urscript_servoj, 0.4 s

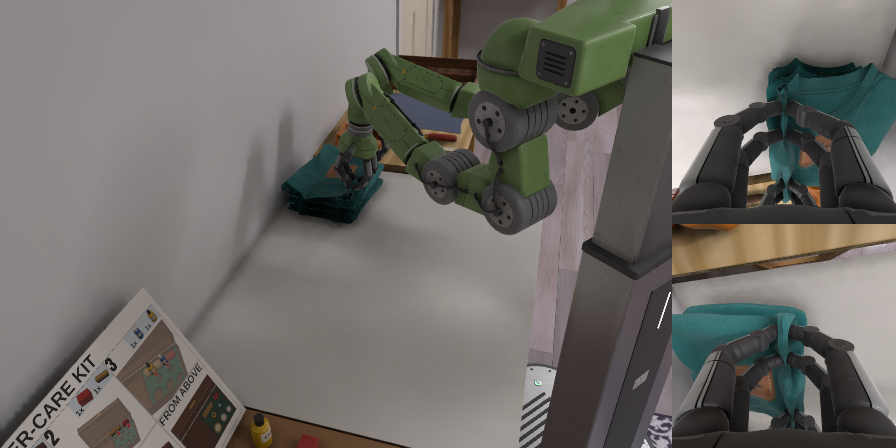R joints -27 47 21 37 141 122 -47, 634 98 98, 8 9 -99, -84 -53 -12, 4, tips 18 -11 145, 18 9 144, -18 8 144, -18 -7 144. L joints 1 -13 83 44 47 -134 -100, 543 221 102, 14 5 -99, 83 54 14, 0, tips 19 8 144, 18 -8 144, -18 -7 144, -18 9 144. Torso joints 643. Base. Camera -579 984 916, 70 -43 -57, -56 -83 -5
servoj([-0.4731, 0.8226, 0.3645, 0.6443, 2.4541, 2.1242, -0.8117]) # right
rq_move(248) # right
set_thumb([0.018, -0.011, 0.145]) # right
set_index([0.018, 0.009, 0.144]) # right
set_middle([-0.018, 0.008, 0.144]) # right
set_ring([-0.018, -0.007, 0.144]) # right
servoj([0.0254, -0.2284, 1.4520, 0.7643, 0.8243, -2.3414, -1.7391]) # left
rq_move(255) # left
set_thumb([0.019, 0.008, 0.144]) # left
set_index([0.018, -0.008, 0.144]) # left
set_middle([-0.018, -0.007, 0.144]) # left
set_ring([-0.018, 0.009, 0.144]) # left
set_torso([0.643])
set_base([0.000, 0.000, 0.0000])

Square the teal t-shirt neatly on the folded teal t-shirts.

servoj([-0.4696, 0.8159, 0.3766, 0.6543, 2.4573, 2.1375, -0.8079]) # right
rq_move(255) # right
set_thumb([0.018, 0.019, 0.126]) # right
set_index([0.018, -0.032, 0.114]) # right
set_middle([-0.018, -0.030, 0.115]) # right
set_ring([-0.018, 0.031, 0.115]) # right
servoj([0.0255, -0.2161, 1.4797, 0.7596, 0.8342, -2.3686, -1.7401]) # left
set_thumb([0.019, -0.020, 0.125]) # left
set_index([0.018, 0.031, 0.115]) # left
set_middle([-0.018, 0.032, 0.115]) # left
set_ring([-0.018, -0.031, 0.115]) # left
set_base([0.000, 0.000, -0.0004])
